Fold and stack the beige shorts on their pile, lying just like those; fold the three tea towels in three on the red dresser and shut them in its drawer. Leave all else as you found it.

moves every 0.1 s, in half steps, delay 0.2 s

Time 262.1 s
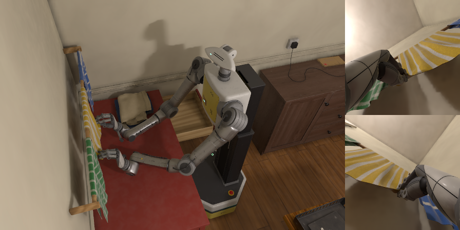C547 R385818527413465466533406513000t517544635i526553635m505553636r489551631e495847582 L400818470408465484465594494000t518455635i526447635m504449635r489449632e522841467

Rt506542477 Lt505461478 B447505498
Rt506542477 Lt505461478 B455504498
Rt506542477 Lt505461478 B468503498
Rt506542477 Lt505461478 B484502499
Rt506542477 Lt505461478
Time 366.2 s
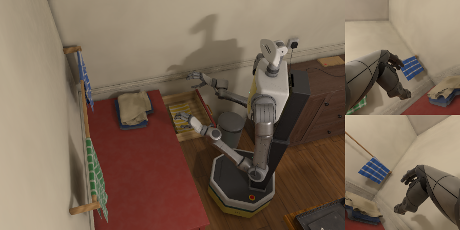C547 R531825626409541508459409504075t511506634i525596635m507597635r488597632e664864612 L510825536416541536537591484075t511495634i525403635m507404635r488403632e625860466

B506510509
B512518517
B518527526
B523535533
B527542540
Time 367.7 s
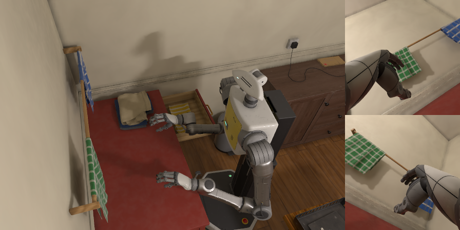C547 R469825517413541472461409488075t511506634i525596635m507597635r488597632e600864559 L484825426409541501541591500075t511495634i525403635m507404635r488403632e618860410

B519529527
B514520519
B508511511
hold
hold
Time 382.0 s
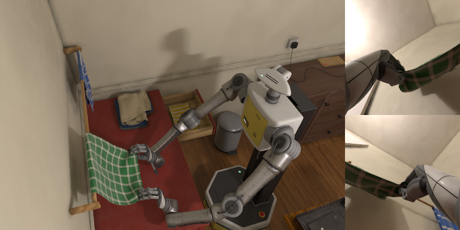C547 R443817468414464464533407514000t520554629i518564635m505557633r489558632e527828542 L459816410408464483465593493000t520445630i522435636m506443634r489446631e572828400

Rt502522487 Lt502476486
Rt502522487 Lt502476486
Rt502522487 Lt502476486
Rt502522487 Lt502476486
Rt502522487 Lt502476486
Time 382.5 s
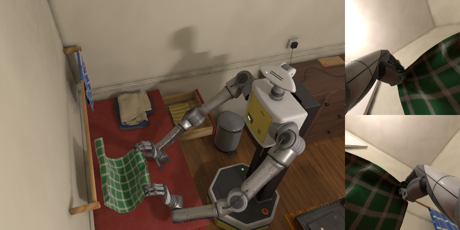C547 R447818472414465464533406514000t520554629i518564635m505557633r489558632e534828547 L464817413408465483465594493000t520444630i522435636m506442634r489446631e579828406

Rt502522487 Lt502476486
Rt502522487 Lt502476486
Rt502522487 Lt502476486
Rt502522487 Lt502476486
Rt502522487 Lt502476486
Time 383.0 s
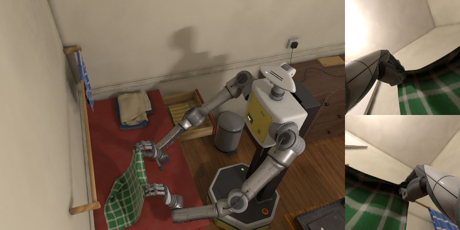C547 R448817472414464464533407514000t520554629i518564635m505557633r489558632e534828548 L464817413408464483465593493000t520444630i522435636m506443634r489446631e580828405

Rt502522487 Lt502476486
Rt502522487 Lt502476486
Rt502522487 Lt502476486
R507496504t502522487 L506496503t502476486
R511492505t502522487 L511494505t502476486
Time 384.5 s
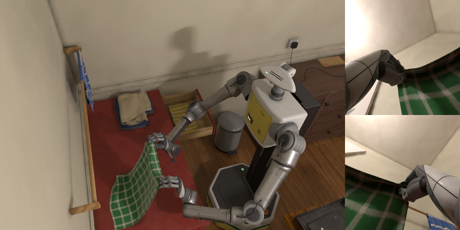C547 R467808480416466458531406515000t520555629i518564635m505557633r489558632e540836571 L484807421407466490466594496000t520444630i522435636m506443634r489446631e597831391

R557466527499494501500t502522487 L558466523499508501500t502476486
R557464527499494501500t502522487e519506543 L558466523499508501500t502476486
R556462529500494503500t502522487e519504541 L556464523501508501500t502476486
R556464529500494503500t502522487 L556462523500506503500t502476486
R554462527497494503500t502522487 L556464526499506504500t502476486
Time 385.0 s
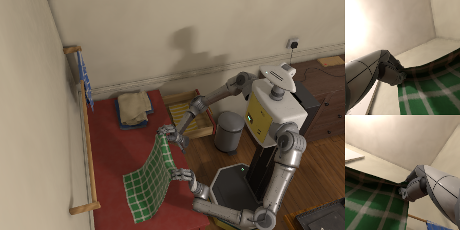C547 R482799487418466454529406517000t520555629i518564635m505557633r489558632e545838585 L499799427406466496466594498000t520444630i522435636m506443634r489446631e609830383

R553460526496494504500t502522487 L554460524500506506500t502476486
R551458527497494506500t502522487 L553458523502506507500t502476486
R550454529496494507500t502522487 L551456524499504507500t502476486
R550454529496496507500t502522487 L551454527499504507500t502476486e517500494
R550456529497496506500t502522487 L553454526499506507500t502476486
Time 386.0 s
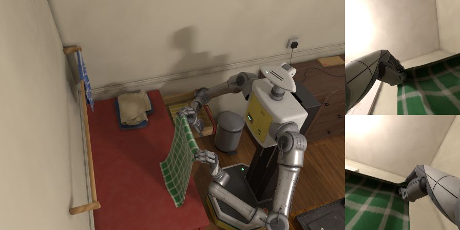C547 R509777501425459448534409524000t520554629i518564635m505557633r489558632e553837604 L527777440409459505459591502000t520445630i522435636m506443634r489446631e622829377

R557478533t502522487 L559478528500504503500t502476486
R557482533499498501500t502522487 L559482528t502476486
R554486530t502522487 L556486529t502476486
R544490526499498501500t502522487 L546492525500502503500t502476486
R536494520499498501500t502522487 L537494519t502476486
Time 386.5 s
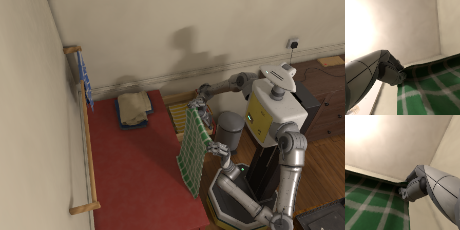C547 R524771510427457447535410526000t520554629i518564635m505557633r489558632e559835613 L542771448410457507457590503000t520445630i522435636m506443634r489446631e628830377

R527496515t502522487 L527496512500502500500t502476486
R520496511t502522487 L520496508500502500500t502476486
Rt502522487 L511496505t502476486
Rt502522487 L506498503t502476486
R501500501t502522487 Lt502476486
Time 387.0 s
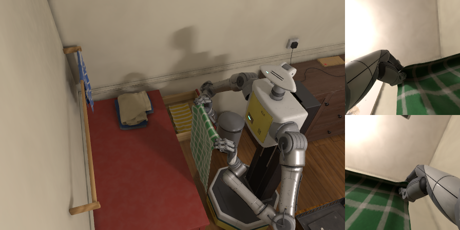C547 R532770514428456446535410526000t520554629i518564635m505557633r489558632e564835619 L550770452410456508457590504000t520445630i522435636m506443634r489446631e631832378

Rt502522487 Lt502476486
Rt502522487 Lt502476486
Rt502522487 Lt502476486
Rt502522487 Lt502476486
Rt502522487 L503498500t502476486
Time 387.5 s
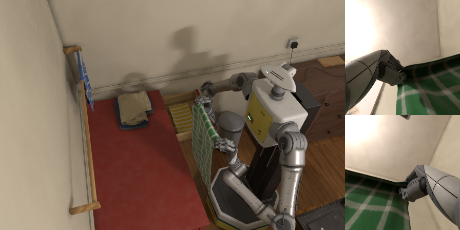C547 R532770514428456446535410526000t520554629i518564635m505557633r489558632e564835619 L550770452410456508456590504000t520445630i522435636m506443634r489446631e631832378

Rt502522487 Lt502476486
Rt502522487 Lt502476486
Rt502522487 Lt502476486
Rt502522487 Lt502476486
Rt502522487 Lt502476486
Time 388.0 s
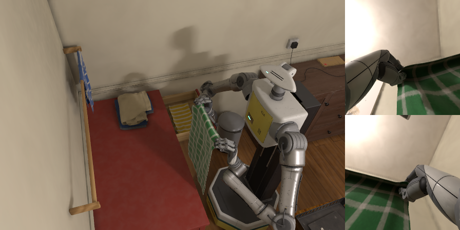C547 R532770514428456446535410526000t520554629i518564635m505557633r489558632e564835619 L550770452410456508456590504000t520445630i522435636m506443634r489446631e631832378

Rt502522487 Lt502476486
Rt502522487 Lt502476486
Rt502522487 Lt502476486
Rt502522487 Lt502476486
Rt502522487 Lt502476486
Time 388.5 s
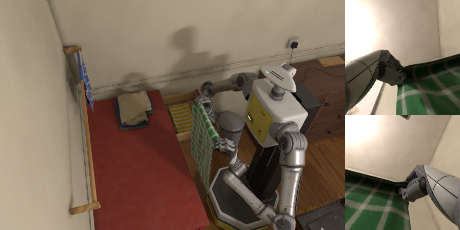C547 R532770514428456446535410526000t520554629i518564635m505557633r489558632e564835619 L550770452410456508456590504000t520445630i522435636m506443634r489446631e631832378

Rt502522487 Lt502476486
Rt502522487 Lt502476486
Rt502522487 Lt502476486
Rt502522487 Lt502476486
Rt502522487 Lt502476486
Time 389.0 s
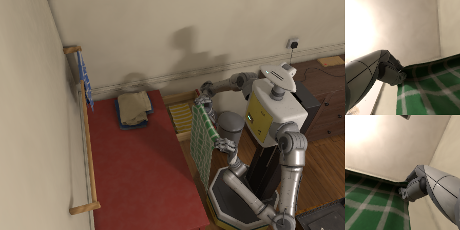C547 R532770514428456446535410526000t520554629i518564635m505557633r489558632e564835619 L550770452410456508456590504000t520445630i522435636m506443634r489446631e631832378

Rt502522487 Lt502476486
Rt502522487 Lt502476486
Rt502522487 Lt502476486
Rt502522487 Lt502476486
Rt502522487 Lt502476486
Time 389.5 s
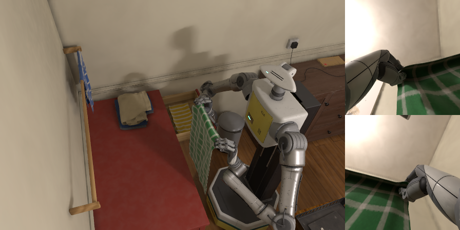C547 R532770514428456446535410526000t520554629i518564635m505557633r489558632e564835619 L550770452410456508456590504000t520445630i522435636m506443634r489446631e631832378

Rt502522487 Lt502476486
Rt502522487 Lt502476486
Rt502522487 Lt502476486
Rt502522487 Lt502476486
Rt502522487 Lt502476486
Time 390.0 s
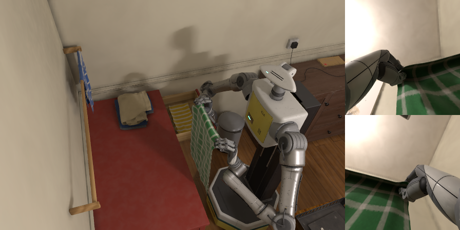C547 R532770514428456446535410526000t520554629i518564635m505557633r489558632e564835619 L550770452410456508456590504000t520445630i522435636m506443634r489446631e631832378

Rt502522487 Lt502476486
R499500499t502522487 L499500499t502476486
R493498499t502522487 L494498497t502476486
R486498497501498499500t502522487 L486498495499500499500t502476486
R479498496503498497500t502522487 L479498493498500496500t502476486
R470500494503500497500t502522487 L470498491500500494500t502476486
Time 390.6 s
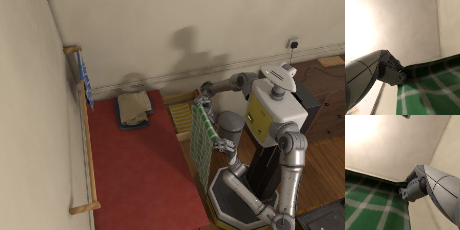C547 R530770514428456446535410526000t520554629i518564635m505557633r489558632e563835618 L549770451410456508456590504000t520445630i522435636m506443634r489446631e631832378

R463500489504500496500t502522487 L464500488500500494500t502476486
R456498488503500494500t502522487 L460500487500500494500t502476486
R455500490504500493500t502522487i504476490 L456500485500500492500t502476486
R455502490507502490500t502522487 L454502487500500489500t502476486
R455504490510502487500t502522487 L454504487498500484500t502476486
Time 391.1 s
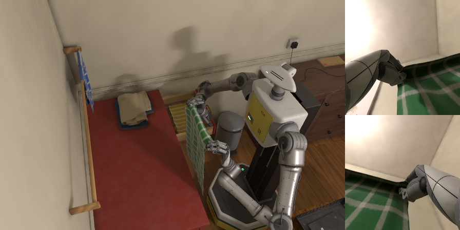C547 R520771511427461444531408524000t520554629i518564635m505557633r489558632e559833617 L538771448408461508461592503000t520445630i522435636m506443634r489446631e627830377

R456508488511502486500t502522487 L456508485498498482500t502476486
R456512488512502484500t502522487r500499500 L456514485500498480500t502476486
R457516490512502484500t502522487 L457516487500498480500t502476486
R459520491511502483500t502522487m500495497 L459518488498498479500t502476486
R462524491511502483500t502522487 L463522489497496480500t502476486
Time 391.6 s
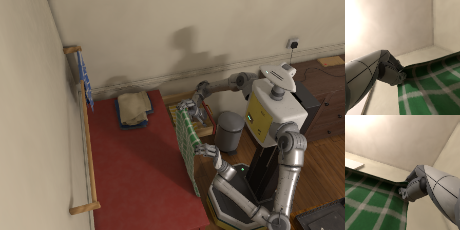C547 R507774507422476442519403514000t520555629i517564635m505557633r489557632e556831615 L525774444403475508476597502000t520445630i522435636m506443634r489446631e623828377

R466526489511504486500t502522487 L467526491498496482500t502476486
R467530491511504486500t502522487 L467532491500496480500t502476485
R469534492511504483500t502522487m501495498 L467536491500496480500t502476485
R469536492511504483500t502522487 L469538492498496482500t502476486
R470538491510504484500t502522487 L472538492498496482500t502476486e493502502
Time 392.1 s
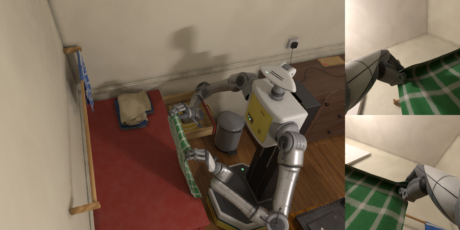C547 R496782504418493443505400504000t520555629i517564636m505557632r489557632e555832614 L514782441400493505493600500000t520445630i522435636m506443634r489446631e622829378

R470538491510504484500t502522487 L472536492500496480500t502476486e492500503
R469536492511504486500t502522487 L469534489500496480500t502476486
R469534492511504486500t502522487 L467534491500496483500t502476486
R469534492510504484500t502522487 L469534492500496483500t502476486
R467534491508506486500t502522487 L469534492501494482500t502476486
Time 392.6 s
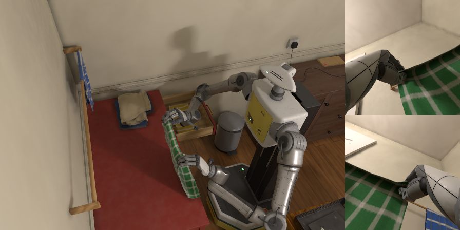C547 R487793502417510446491401494000t520555629i518564636m506557633r489557632e555834611 L505793438401510502510599500000t520445630i522435636m506443634r489446631e620830379

R469532489508506486500t502522487 L467532491501494482500t502476486
R467532491508504486500t502522487 L467532491500496483500t502476486
R467532491508504486500t502522487e483496486 L467532491500496483500t502476486e479496505
R469534492510506484500t502522487e481494485 L467534491501494484500t502476486e476496505
R469534492510506484500t502522487e481494485 L469534492501494484500t502476486
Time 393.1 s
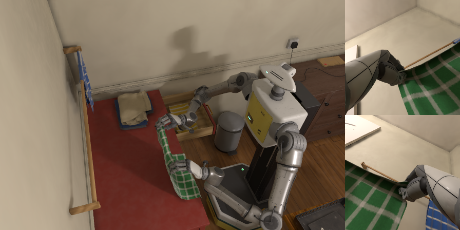C547 R477803499417526451478403487000t520555629i518564636m506557633r489557632e553835607 L496803436404526498526597501000t520445630i522435636m506443634r489446631e617831382

R467534491508504486500t502522487 L467534491500496483500t502476486
R469532489508504486500t502522487 L467532491501496482500t502476486
R467532491510506484500t502522487 L467532491501494482500t502476486
R467534491510506484500t502522487 L467532491500494483500t502476486
R467534491508504486500t502522487 L467532491501496484500t502476486
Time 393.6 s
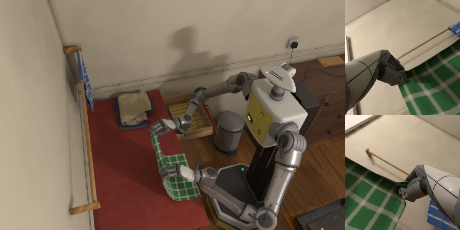C547 R468814496420541457464409481000t520555629i518564636m506557633r489557632e549834603 L486814433409541494541591503000t520445630i522435636m506443634r489446631e611831383

R467532491505504486500t502522487e477490481 L469534492501496484500t502476486e472490506
R467532491505504486500t502522487e477488481 L469534492501496484500t502476486
R467534491507504487500t502522487e480490478 L467532491501496484500t502476486
R467532491507504487500t502522487e480492475 L467534491503496486500t502476486
R469532489507504487500t502522487e480492475 L467532491501494487500t502476486
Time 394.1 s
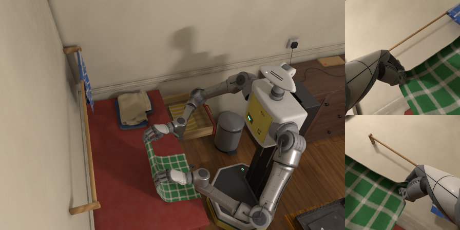C547 R458824493424554463451416477000t520555629i518564636m506557633r489557632e544832598 L477824430416554491554584506000t520445630i522435636m506443634r489446631e604829385

R470530491505504489500t502521487e481492474 L470532491501494487500t502476486
R473528493505504489500t502521487e484492476 L472526492501496487500t502476486
R480522495504504490500t502521487e484492479 L479522493500498489500t502476486
R484516496504504493500t502522487 L484516496500498492500t502476486
R490512496503502494500t502522487 L491512497500498494500t502476486
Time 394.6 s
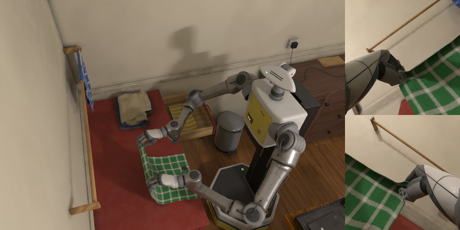C547 R450834491430564469442423474000t520555629i518564636m506557633r489557632e539830592 L468834428424564489563577509000t520444630i522435636m506443634r489446631e597827388

R494506497t502522487 L494506497501498496500t502476486
Rt502522487 Lt502476486
R501498501t502522487 Lt502476486
Rt502522487 L503498500t502476486
Rt502522487 Lt502476486
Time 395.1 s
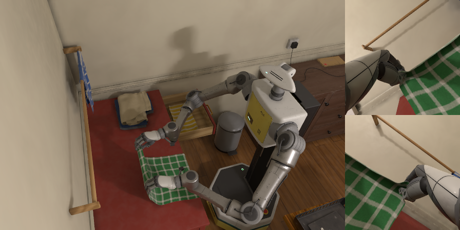C547 R447836490431567471439425474000t520555629i518564636m506557633r489557632e538829590 L465836427427567488566574510000t520444630i522435636m506443634r489446631e594827389

Rt502522487 Lt502476486
Rt502522487 Lt502476486
Rt502522487 Lt502476486
Rt502522487 Lt502476486
R497498500t502522487 L499498499t502476486
R491500497501500499500t502522487 L493500496t502476486
R484504493t502522487 L484504493t502476486
R477510489500502497500t502522487 L476508488500498497500t502476486
R470512485500502497500t502522487 L467512485t502476486
R464514482500502497500t502522487 L463516484500498497500t502476486
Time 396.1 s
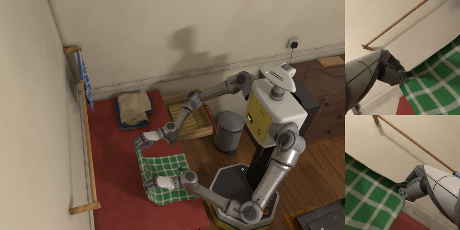C547 R445837489432567471438426473000t520555629i518564636m506557633r489557632e537829588 L463837426427567488566574510000t520444630i522435636m506443634r489446631e593827390

R460516484503502497500t502522487e482490458 L461518482500498497500t502476486e469490518
R460518484503502497500t502522487e482488458 L461516482500498497500t502476486
R460516484t502522487e485492455 L463518484500498497500t502476486
R463518484500502497500t502522487e488494452 L463518484500498497500t502476486
R466518487t502522487e489494454 L466518487t502476486
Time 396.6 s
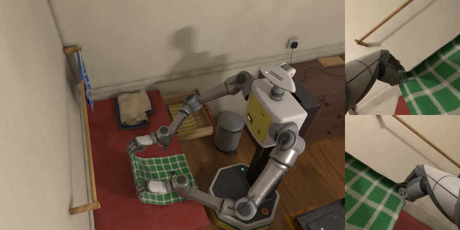C547 R435842485433569473436428474000t520555629i518564636m506557633r489557632e533828578 L453842422429569487568572512000t520444630i522435636m506443634r489446631e586825394

R471516489t502522487 L470514488501498499500t502476486
R480510492500502500500t502522487 L480510492t502476486
R489504497t502522487 L489506495t502476486
R496500499t502522487 Lt502476486
Rt502522487 Lt502476486
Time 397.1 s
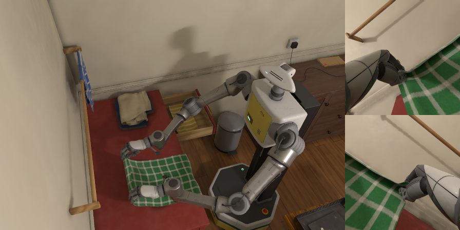C547 R426847481434570474434429474000t520555629i518564636m506557633r489557632e531827568 L444847418430570487569571513000t520444630i522435636m506443634r489446631e580824401

Rt502522487 Lt502476486
Rt502522487 L503498500t502476486
Rt502522487 Lt502476486
Rt502522487 Lt502476486
Rt502522487 Lt502476486
R502496504t502522487 Lt502476486
Rt502522487 Lt502476486
Rt502522487 Lt502476486
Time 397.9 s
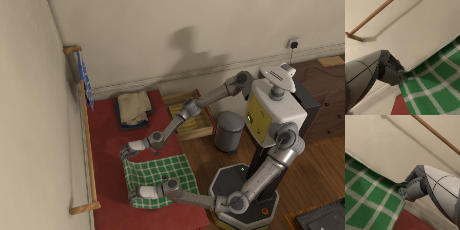C547 R425848480434570474434429475000t520555629i518564636m506557633r489557632e531827567 L443848418430570487569571513000t520444630i522435636m506443634r489446631e580825401

Rt502522487 Lt502476486
Rt502522487 Lt502476486
Rt502522487 Lt502476486
Rt502522487 Lt502476486
Rt502522487 Lt502476486
R507496501501500499500t502522487 L507496501500500497500t502476486
R511498503t502522487 L513496501t502476486
R518496504501500496500t502522487 L518496501500500497500t502476486
R526498505501500496500t502522487 L526498505501500496500t502476486
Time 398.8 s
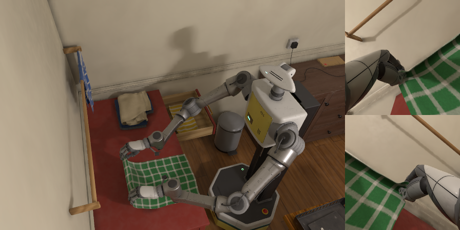C547 R425848481434571475434430474000t520555629i518564636m506557633r489557632e531826568 L444848418431571487570570513000t520444630i522435636m506443634r489446631e580824401

R534500508501498493500t502522487 L533500506501502493500t502476486
R540502510503498491500t502522487 L540504508500502492500t502476486
R543504510t502522487e503500528 L544506509500502494500t502476486
R544508512t502522487e509506525 L545508510t502476486
R546512513501500499500t502522487e516514524 L547512512501500499500t502476486
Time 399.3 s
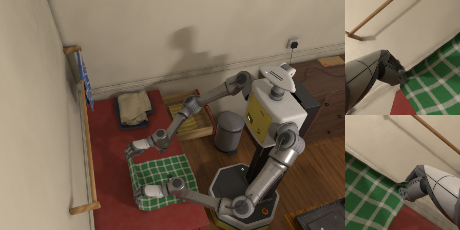C547 R434848482438575475431434472000t520555629i518564636m506557633r489557632e532827574 L452848419434574488573567513000t520444630i522435636m506443634r489446631e584824396

R546514513t502522487 L545512510t502476486
R544516512500500500500t502522487 L544518512t502476486
R544518512t502522487 L544520512t502476486e525516494
R543524513t502522487 L544522512t502476486e527516495
R541526512t502522487 L543524510499500501500t502476486e528518499
